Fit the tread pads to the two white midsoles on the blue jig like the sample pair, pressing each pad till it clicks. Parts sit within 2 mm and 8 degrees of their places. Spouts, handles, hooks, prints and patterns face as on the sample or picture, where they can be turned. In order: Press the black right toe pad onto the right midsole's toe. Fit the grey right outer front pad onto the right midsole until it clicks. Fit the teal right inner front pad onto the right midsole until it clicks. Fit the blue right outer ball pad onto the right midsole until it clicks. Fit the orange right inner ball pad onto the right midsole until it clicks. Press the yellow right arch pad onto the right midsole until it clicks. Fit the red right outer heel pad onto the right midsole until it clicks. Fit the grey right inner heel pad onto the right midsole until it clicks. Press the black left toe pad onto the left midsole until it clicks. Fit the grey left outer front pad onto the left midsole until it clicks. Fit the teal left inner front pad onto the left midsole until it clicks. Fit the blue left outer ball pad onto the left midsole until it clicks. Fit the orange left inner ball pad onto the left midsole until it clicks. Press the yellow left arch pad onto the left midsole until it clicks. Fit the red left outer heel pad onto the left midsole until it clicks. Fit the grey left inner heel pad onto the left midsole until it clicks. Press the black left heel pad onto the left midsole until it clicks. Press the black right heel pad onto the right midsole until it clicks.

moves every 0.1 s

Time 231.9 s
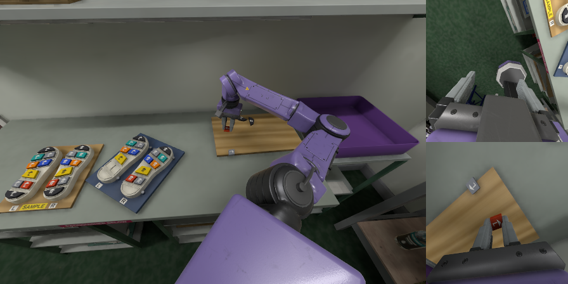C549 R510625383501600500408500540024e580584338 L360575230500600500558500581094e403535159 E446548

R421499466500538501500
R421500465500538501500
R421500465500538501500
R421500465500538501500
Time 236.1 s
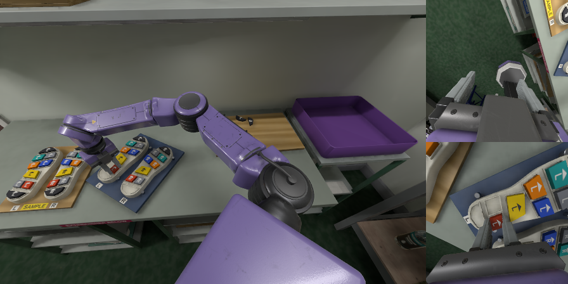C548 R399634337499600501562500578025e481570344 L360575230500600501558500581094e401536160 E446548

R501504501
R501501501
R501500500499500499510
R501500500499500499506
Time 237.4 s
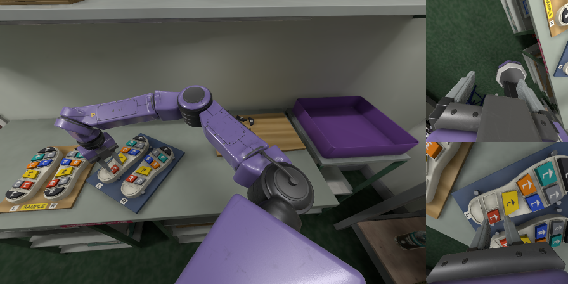C549 R403627337500600500564500577031e487565345 L360576230500600500558500581094e403536159 E446548

R563492514500514500500
R576497517500517500500
R583499519500518499500
R586500519500519499500
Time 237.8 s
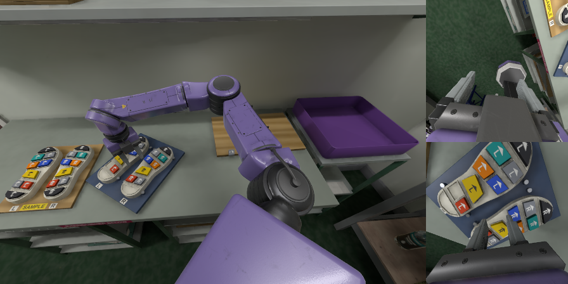C549 R425625342499600501576500565040e507563355 L360575230500600500558500581094e403536159 E446548

R586500518499519499500
R587501518499519499500
R587500518499519499500
R587501519500519499500
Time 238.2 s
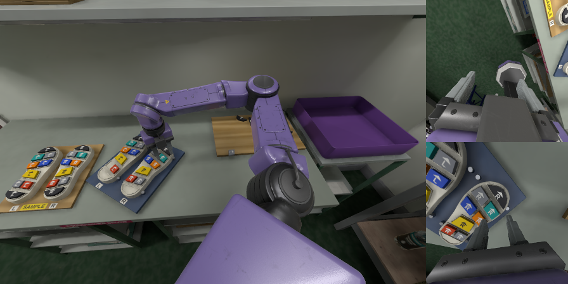C549 R452625348499600500588501548040e536566358 L360576230500600500558500581094e403536159 E446548

R587501518500520499500
R586501518500520499500
R586500517500520499500
R585501518499519499500
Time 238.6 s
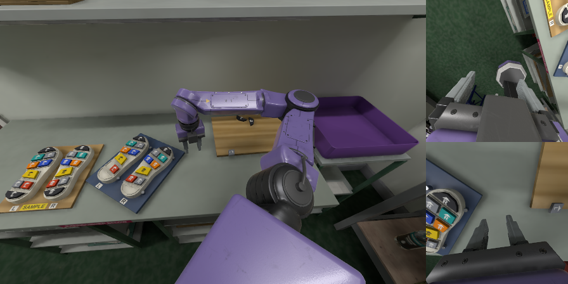C549 R480625354499600500596501527040e564575350 L360575230500600500558500581094e402536159 E446548

R583502517499518499500e567534447
R580504517500518498500e557526445
R571509514500516498500
R559515512500513498500
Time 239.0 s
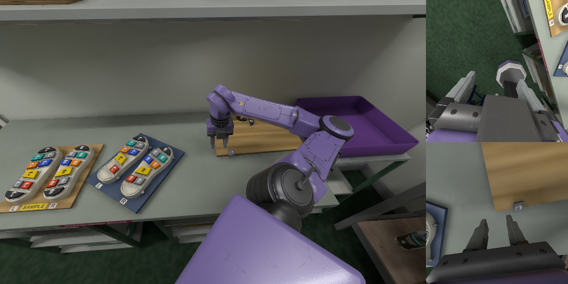C549 R505626359499600500600501508040e584585333 L360575230500600500558500581094e402536159 E446548

R543520509500509499500
R529522506500506499500
R516519504
R507515502500502499500
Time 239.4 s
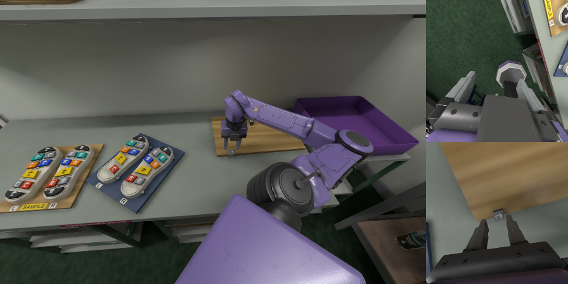C549 R517632362499600500600501499040e591588323 L360575230500600500558500581094e402536159 E446548

R502509500
R501505500
R500502500
hold
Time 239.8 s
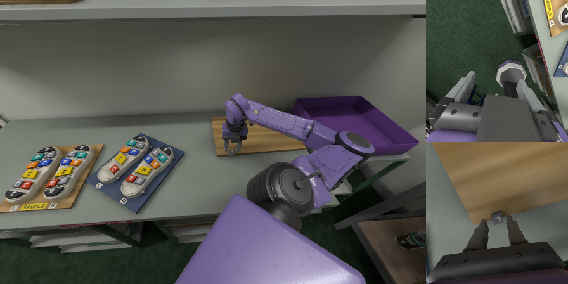C549 R517634362500600500600500498040e591588322 L360575230500600500558500581094e403536159 E446548

hold
hold
R501504500
R501508500
R501513500
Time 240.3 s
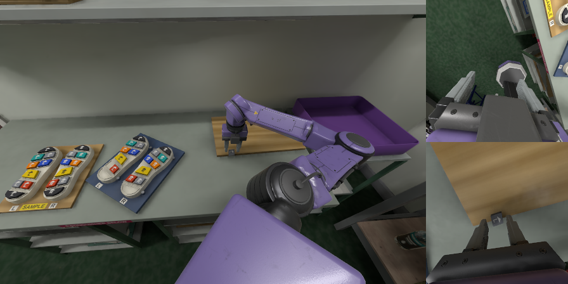C549 R517636362500600500600500498040e591588322 L360575230500600500558500581094e403536159 E446548

R500514500
R500512500
R500509500500499500491
hold
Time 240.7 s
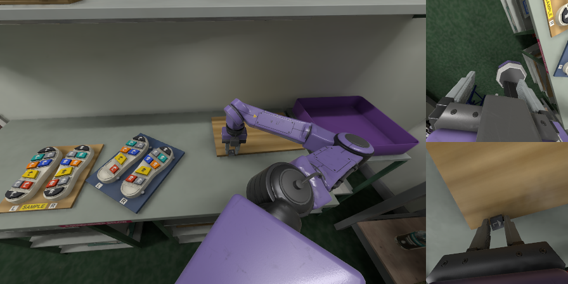C549 R517640362500600500600500499031e591589322 L360575230500600500558500581094e403536159 E446548

hold
hold
R500500500500500500469
hold
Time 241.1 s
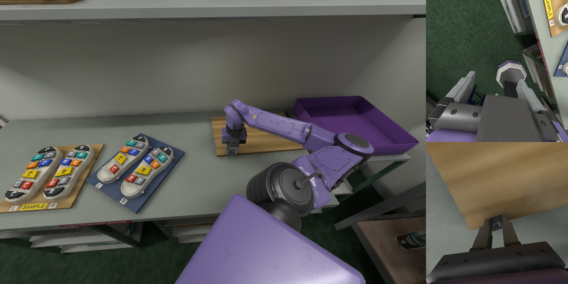C549 R517640362500600500600500499024e591589322 L360575230500600500558500581094e403536159 E446548

R500499500
R500496500
R499490500
R496478499
R489467498500498500500
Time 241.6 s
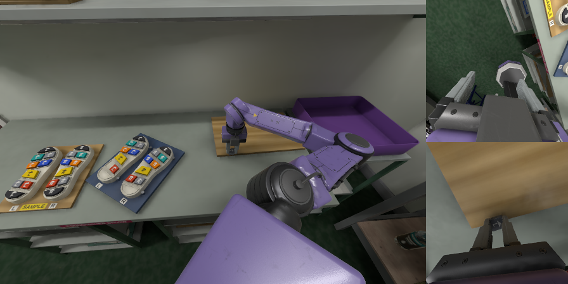C549 R517638362500600500600500499024e591588322 L360575230500600500558500581094e403536159 E446548

R472462495500494500500
R453464492500490500500
R433475489500486500500
R421486488500484500500
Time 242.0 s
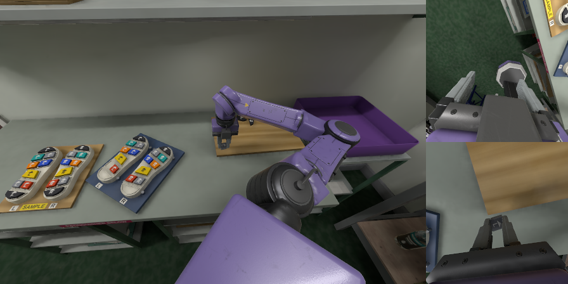C549 R508627360500600500600500506024e583584334 L360575230500600500558500581094e402536159 E446548

R414495486500482500500
R411499485500481501500
R410500485500481501500
R410500485500481501500e414469534
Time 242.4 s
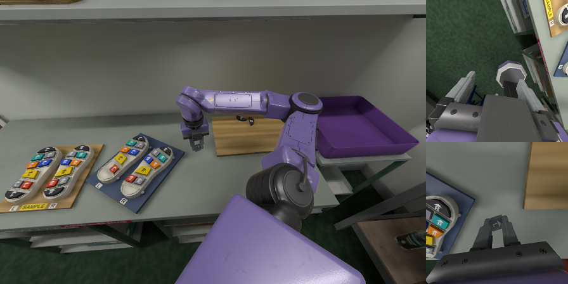C549 R477625356501600500596499529024e560573352 L360575230500600500558500581094e403536159 E446548

R410500485500481501500e412474524
R409501484500481502500
R409501484500481502500
R409501484500481502500
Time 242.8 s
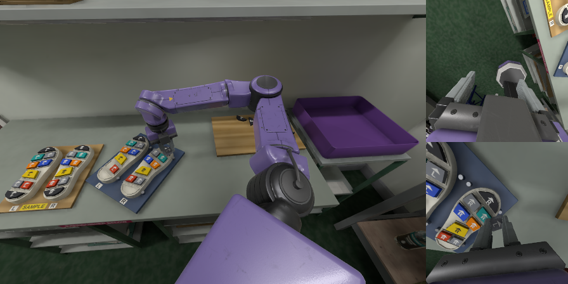C549 R448625351501600500588499548024e531565358 L360575230500600500558500581094e403536159 E446548

R410501485500481501500
R410501485500482501500
R411501486500482501500
R415500486500482502500
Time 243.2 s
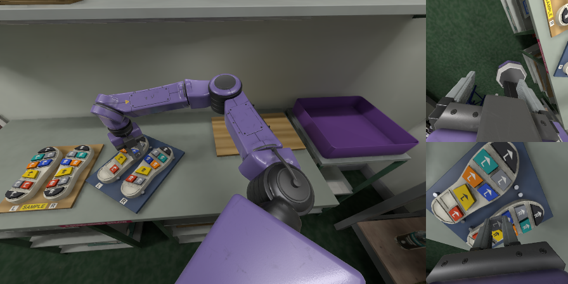C549 R419625346502600500576499565024e502563353 L360575230500600500558500581094e403536159 E446548

R424501487500484502500
R436501490500486502500
R453504493500490501500
R468507496501493501500
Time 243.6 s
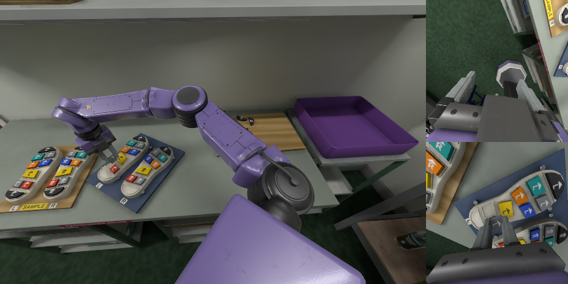C549 R397625342501600499564500577024e481565340 L360575230500600500558500581094e403536159 E446548

R482510499
R491510501
R497509502
R500507501
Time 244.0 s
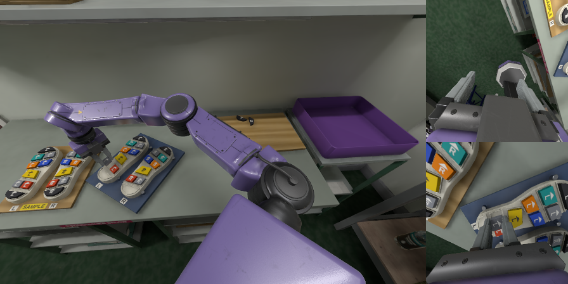C549 R392628341501600500562499579024e476567336 L360575230500600500558500581094e403536159 E446548

hold
R500502500
hold
hold
hold
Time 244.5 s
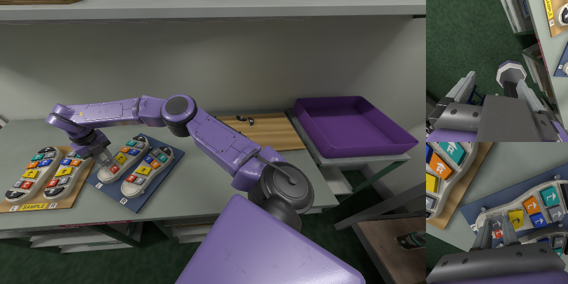C549 R392629341500600500562499579025e476568336 L360575230500600500558500581094e403536159 E446548

R500503501
R501506501
R501509501500499500500
R501510501
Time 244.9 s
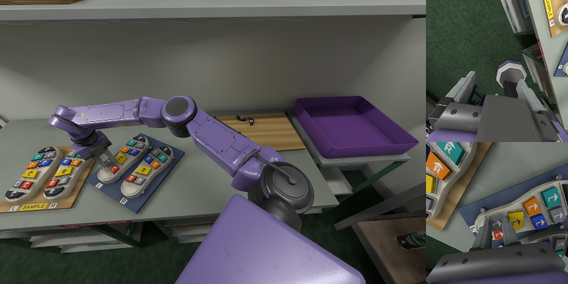C549 R393631342500600500561499579025e476568336 L360575230500600500558500581094e403536159 E446548

R500511501
R500512501
R499513500
R499514501
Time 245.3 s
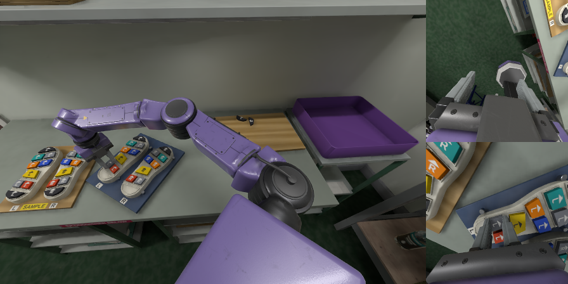C548 R392634342500600500561500579025e475570336 L360575230500600501558500581094e402536160 E446548

R499518502
R499520502
R499520502
hold
